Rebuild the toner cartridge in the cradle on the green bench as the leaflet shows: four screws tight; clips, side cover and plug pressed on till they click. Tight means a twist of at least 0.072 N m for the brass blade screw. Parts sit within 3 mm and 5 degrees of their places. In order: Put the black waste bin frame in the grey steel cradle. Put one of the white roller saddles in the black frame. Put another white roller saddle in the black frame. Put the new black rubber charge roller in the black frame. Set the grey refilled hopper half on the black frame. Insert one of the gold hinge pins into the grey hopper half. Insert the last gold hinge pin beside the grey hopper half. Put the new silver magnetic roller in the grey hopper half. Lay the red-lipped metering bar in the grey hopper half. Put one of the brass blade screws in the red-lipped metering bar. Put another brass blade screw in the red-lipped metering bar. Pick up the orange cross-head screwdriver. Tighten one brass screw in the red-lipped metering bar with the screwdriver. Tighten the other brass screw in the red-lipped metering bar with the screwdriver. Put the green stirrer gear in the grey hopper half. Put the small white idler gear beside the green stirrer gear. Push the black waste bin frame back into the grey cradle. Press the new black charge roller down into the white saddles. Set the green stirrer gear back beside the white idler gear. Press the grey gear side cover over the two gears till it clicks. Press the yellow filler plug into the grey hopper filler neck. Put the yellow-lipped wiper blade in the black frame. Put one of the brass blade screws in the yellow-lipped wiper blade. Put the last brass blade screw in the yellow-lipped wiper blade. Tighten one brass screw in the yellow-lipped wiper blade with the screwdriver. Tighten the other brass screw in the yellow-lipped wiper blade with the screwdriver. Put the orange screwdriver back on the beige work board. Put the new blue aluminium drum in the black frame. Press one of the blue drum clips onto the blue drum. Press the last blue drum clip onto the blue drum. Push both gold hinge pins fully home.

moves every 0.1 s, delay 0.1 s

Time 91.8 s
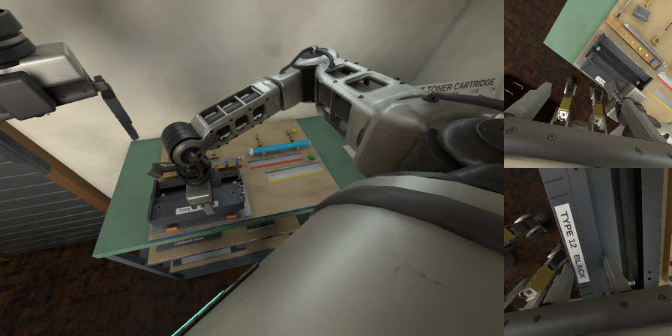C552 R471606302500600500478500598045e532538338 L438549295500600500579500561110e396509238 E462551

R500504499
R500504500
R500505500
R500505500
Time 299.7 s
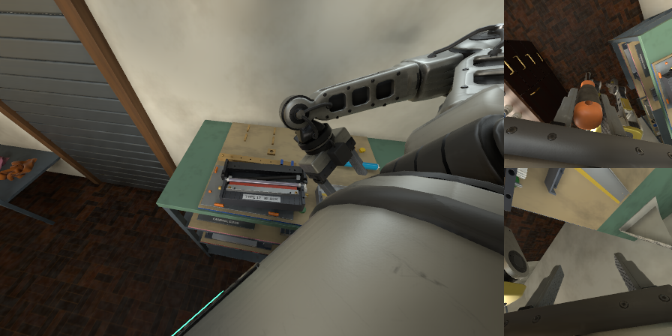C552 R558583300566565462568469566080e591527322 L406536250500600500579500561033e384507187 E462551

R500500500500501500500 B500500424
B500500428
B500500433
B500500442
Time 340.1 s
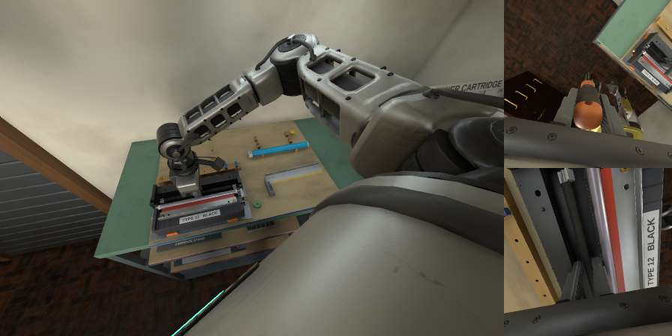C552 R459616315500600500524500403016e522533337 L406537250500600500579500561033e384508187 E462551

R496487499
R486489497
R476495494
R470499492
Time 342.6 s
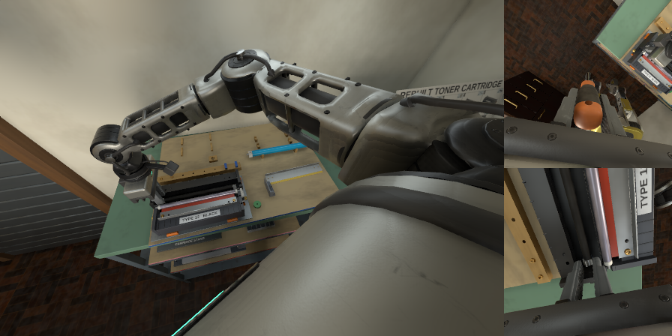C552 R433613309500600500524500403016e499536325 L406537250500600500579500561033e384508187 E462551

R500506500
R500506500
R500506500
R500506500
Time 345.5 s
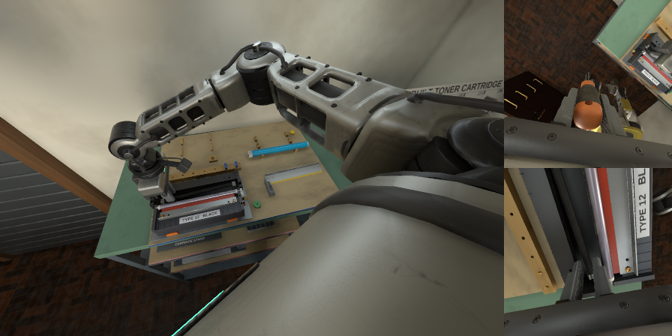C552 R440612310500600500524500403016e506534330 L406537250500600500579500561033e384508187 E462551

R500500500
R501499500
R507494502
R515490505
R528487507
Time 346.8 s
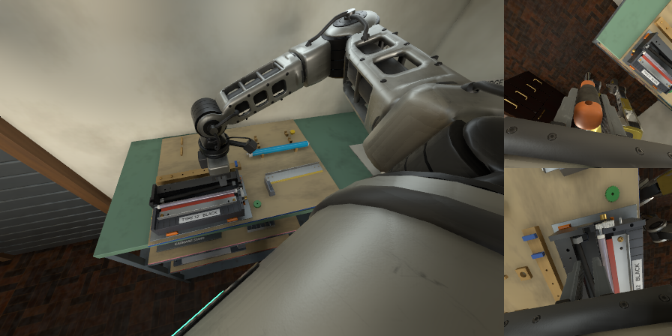C552 R483606321499600500524500403016e551526339 L406536250500600500579500561033e384508186 E462551

R522504505e521497497
R511502503e508498498
hold
hold
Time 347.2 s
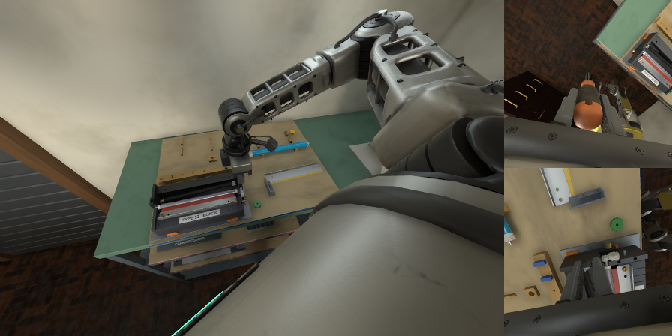C552 R492607323500600500524500403016e557526338 L406536250500600500579500561033e384508187 E462551

hold
R491499498500501500505
R479498495
R465497491
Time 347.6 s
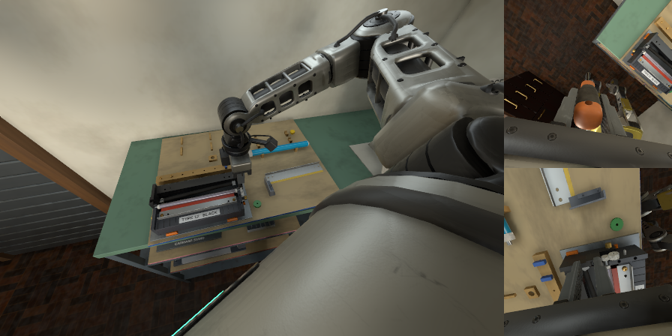C552 R489606322500600500524500403021e553526339 L406536250500600500579500561033e384508187 E462551

R454497489500500500493
R446497487500499500500
R443498486500498500500e441501494
R442501486500497500500e441501489
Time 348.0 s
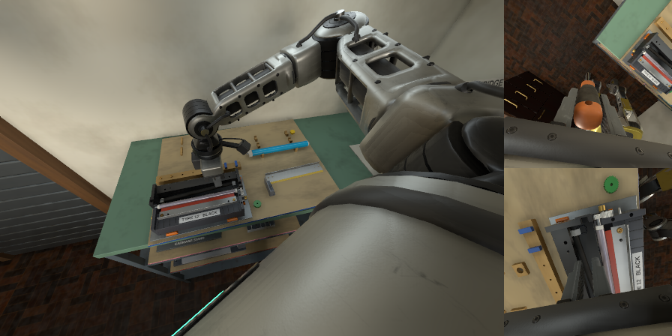C552 R469605317500600500525500403014e530526339 L406536250500600500579500561033e384507187 E462551

R444504487500497500500e445506485
R448506488500496501500
R455508490501497501500
R469511493501498501500
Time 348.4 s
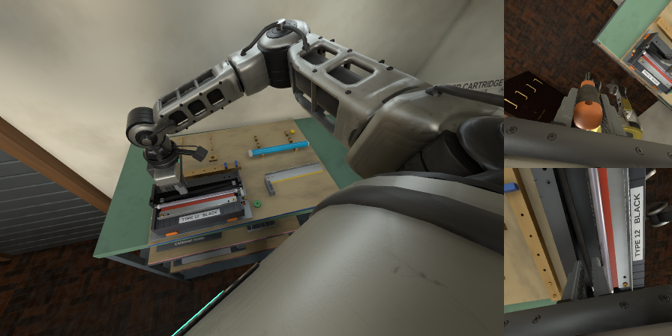C552 R446607312501600500529500404014e509530331 L406536250500600500579500561033e384508187 E462551

R482513496
R493509499
R498503501
hold
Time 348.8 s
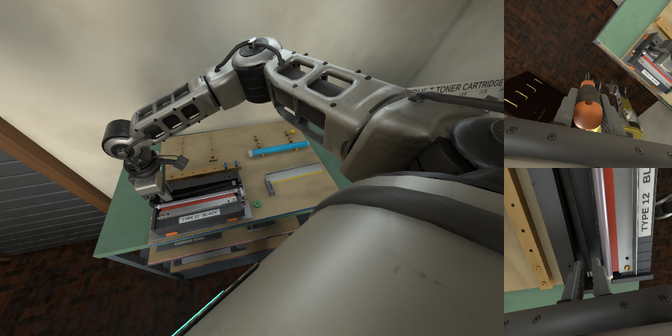C552 R439611310500600501530500405014e504533329 L406536250500600500579500561033e384508187 E462551

hold
R500501500
R501503500
R501505501499500500500
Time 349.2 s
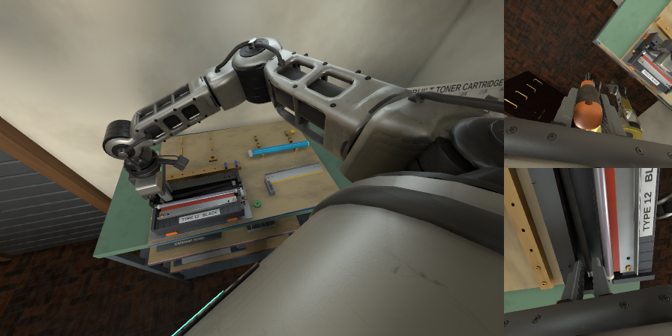C552 R439612310500600501530501405014e504533329 L406536250500600500579500561033e384508187 E462551

R501505501
R501505501
R501506500
R500506500
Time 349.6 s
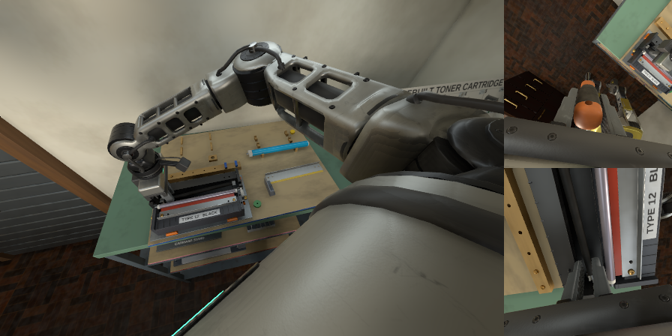C552 R439614311500600500530500405014e505534329 L406536250500600500579500561033e384508187 E462551

R500506500
R500505500
hold
hold
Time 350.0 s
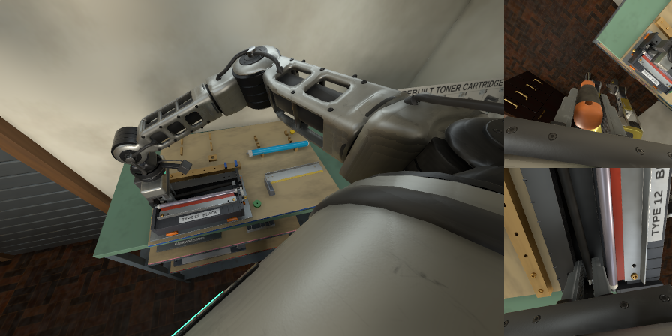C552 R439616311500600500530500405014e504535329 L406536250500600500579500561033e384508187 E462551

hold
R500500500500500500486
hold
hold
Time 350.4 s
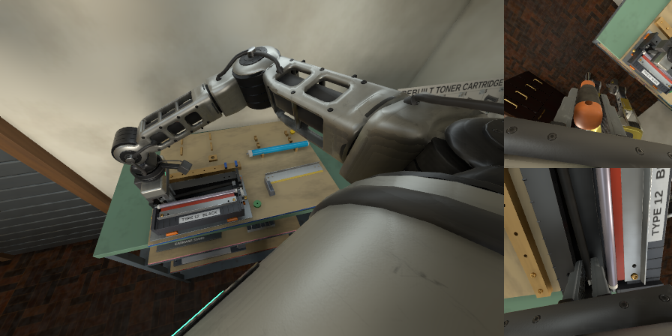C552 R439616311500600500530500405011e504535329 L406536250500600500579500561033e384508187 E462551

hold
hold
hold
hold
hold
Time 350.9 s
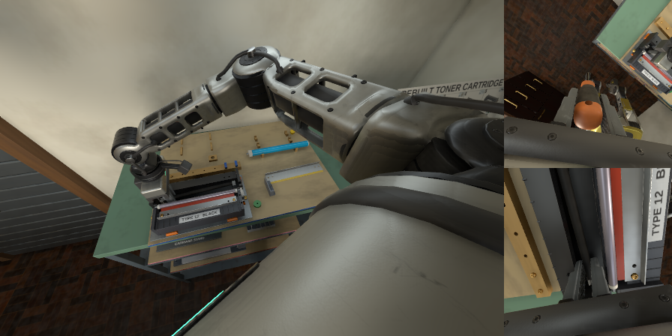C552 R439616311500600500530500405011e504535329 L406536250500600500579500561033e384508187 E462551

R500499500500500499500
hold
R500499499501500499500
hold
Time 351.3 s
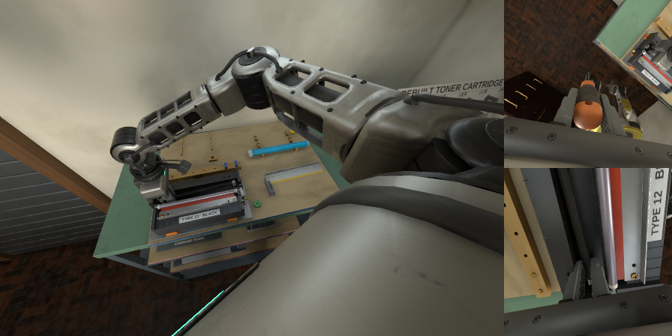C552 R439616311501600500530500405011e504535328 L406536250500600500579500561033e384508187 E462551

hold
R500500500500501499500
hold
R500500500500501499500
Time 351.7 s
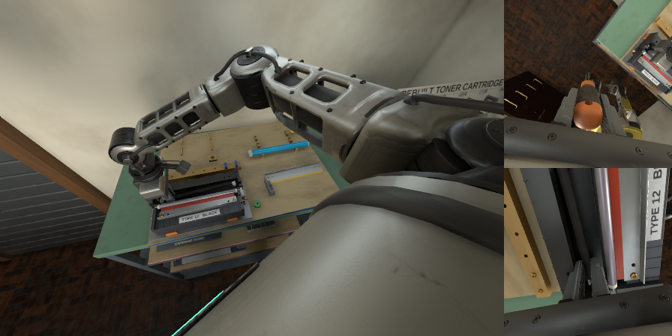C552 R439616310502600501529500404011e503535328 L406536250500600500579500561033e384508187 E462551

hold
hold
hold
hold
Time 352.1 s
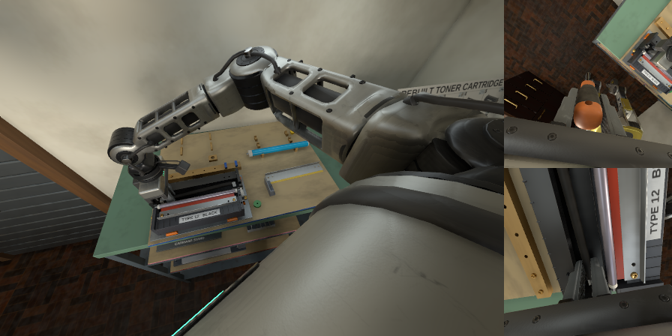C552 R439616311502600501529500404011e503535328 L406536250500600500579500561033e384508187 E462551

hold
R500499499
R500499499500501500500
hold
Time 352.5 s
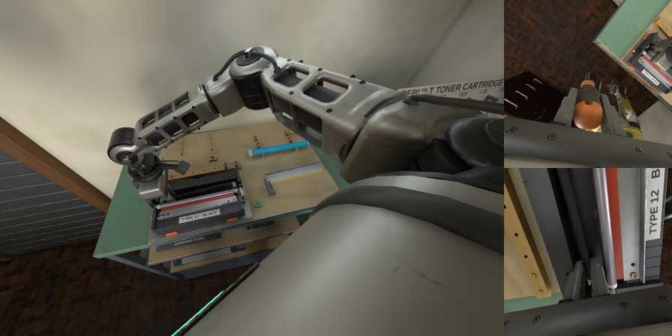C552 R439615310502600500528500404011e503535328 L406536250500600500579500561033e384508187 E462551

R500499500500501500500
R501499500500502499500
hold
R500500500
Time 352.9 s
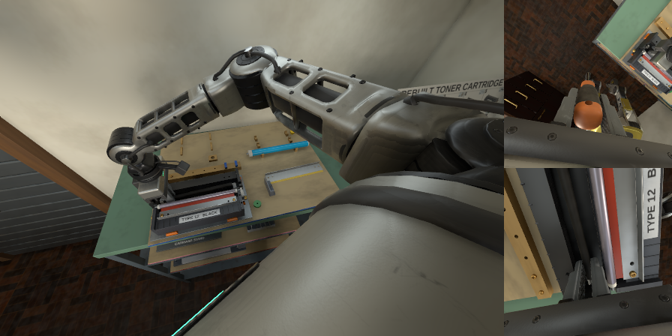C552 R439615310503600500526500404011e503535328 L406536250500600500579500561033e384508187 E462551

R500500500500501500500
hold
R500500500501501500500
R500500500501501499500
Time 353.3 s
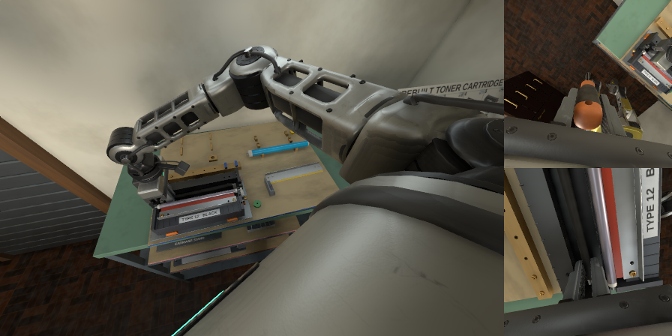C552 R439615310503600501525500403011e503535328 L406536250500600500579500561033e384508187 E462551

R500500499500501499500
hold
hold
R500499500500500499500
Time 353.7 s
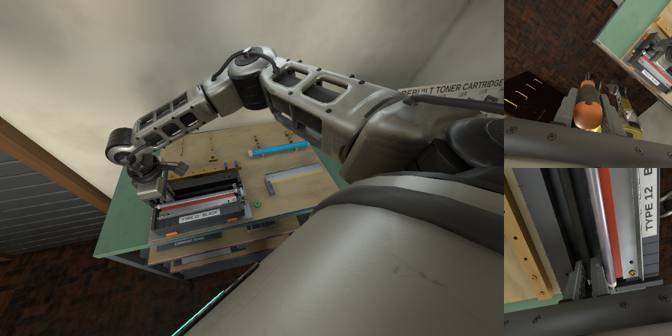C552 R439615310504600501524500403011e502535327 L406536250500600500579500561033e384508187 E462551

R500499500501500498500
R500499500501500498500
R501499501501500498500
hold
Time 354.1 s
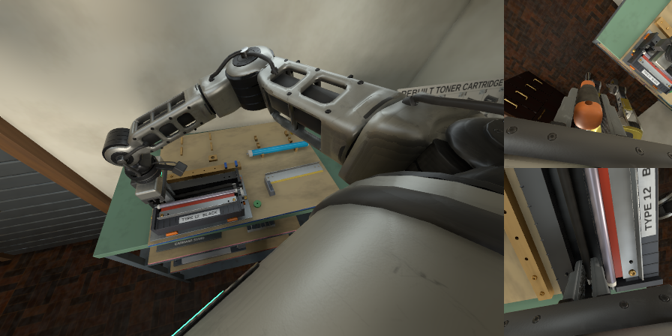C552 R439615310506600502524500403011e501535327 L406536250500600500579500561033e384508187 E462551

R500500500500501499500
R500500499500503499500
R500500498500504500500
R500500499500503500500
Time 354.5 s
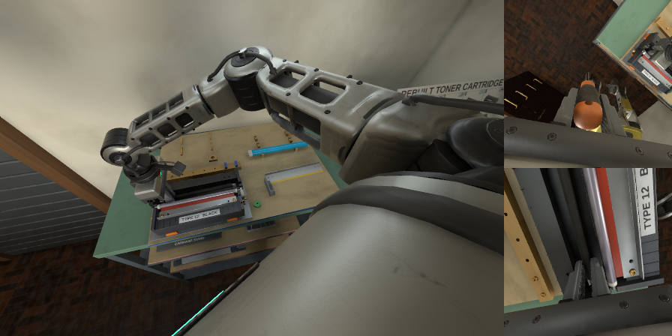C552 R439615310507600502521500402011e501535326 L406536250500600500579500561033e384508187 E462551

R501500500500503500500
R501500499500502501500
R500500499499501502500
hold
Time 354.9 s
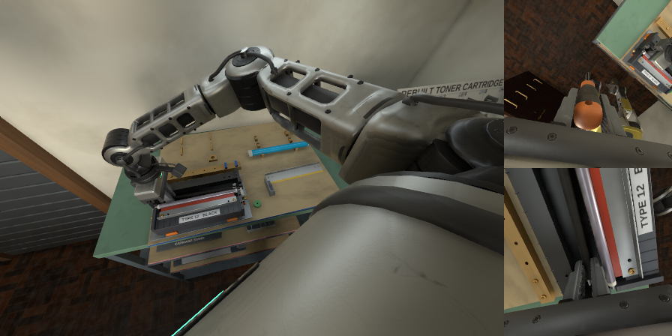C552 R439615310505600501518500402011e502535327 L406536250500600500579500561033e384508187 E462551

R500500500
hold
hold
R500500500501501501500
R500501501
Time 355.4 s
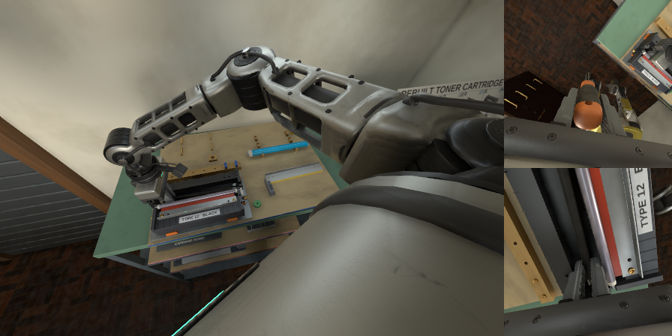C552 R439615310505600500518500402011e502535327 L406536250500600500579500561033e384508187 E462551

R500501501500500502500
hold
R500500500499500501500
R500500499500500501500
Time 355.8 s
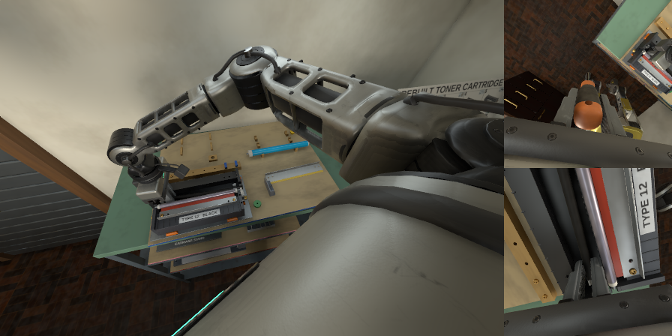C552 R439616310502600501517500402011e503535328 L406536250500600500579500561033e384508187 E462551

R500500500500500501500
R500500500500499501500
hold
R500500500500499500500
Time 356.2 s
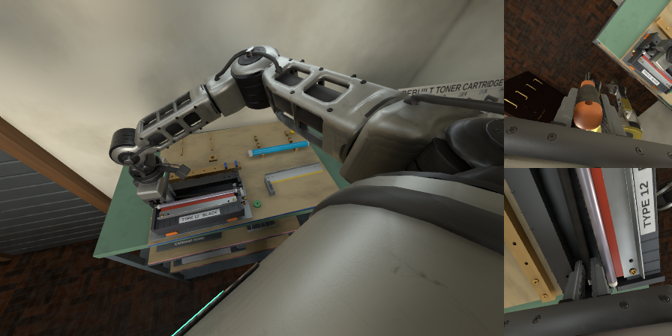C552 R439616310501600500518500402011e504535328 L406536250500600500579500561033e384508187 E462551

R500500501500499499500
R500500500500499499500
R500500500500499500500
R500499500500499500500
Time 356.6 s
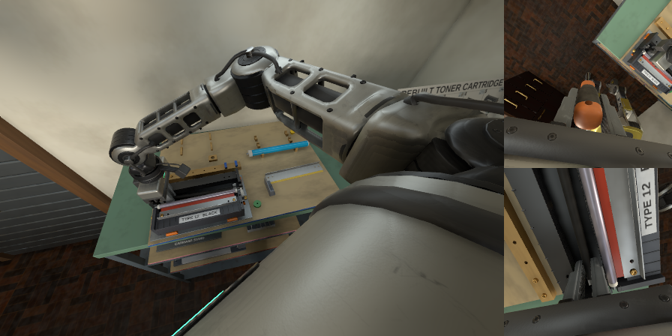C552 R439616310501600500519500402011e504535328 L406536250500600500579500561033e384508187 E462551

R500499500500499500500
R500500500500499500500
R500500500
hold
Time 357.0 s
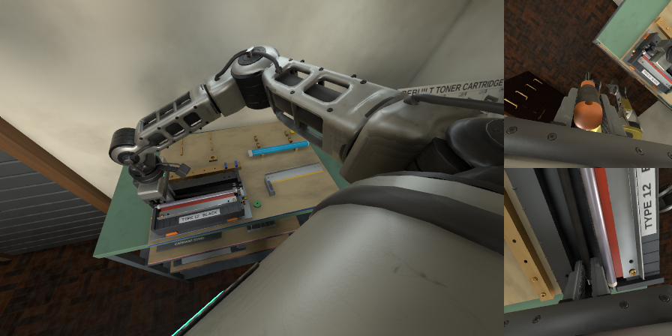C552 R439616310501600500521500402011e504535328 L406536250500600500579500561033e384508187 E462551

hold
R500500500500499500500
hold
hold
hold
